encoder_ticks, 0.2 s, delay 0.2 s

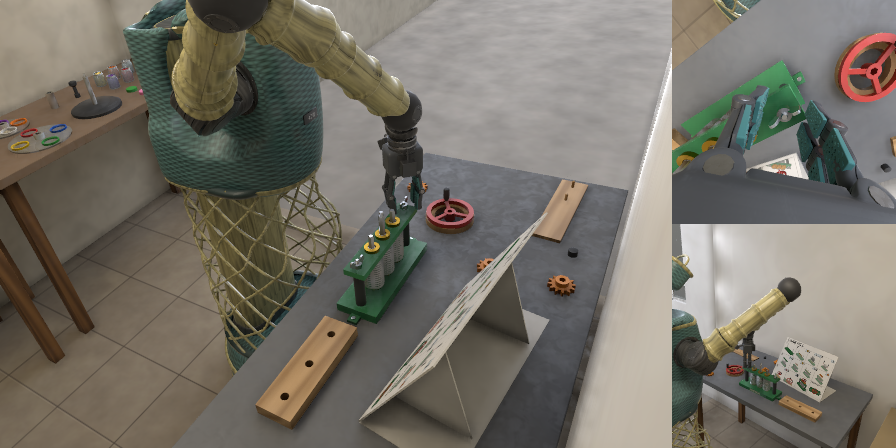R joints 135 28 38 134 -73 -46 127, 513 -96 153, 0 0 -100, 72 70 0, 48. Torso joints 646. Base. Camera 982 -1028 862, -47 65 -59, 85 52 -10
3583,2362,2486,3571,1216,1519,3492,48,646,0,0,2048

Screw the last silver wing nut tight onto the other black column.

3537,2407,2542,3570,1182,1453,2955,48,645,0,0,2048
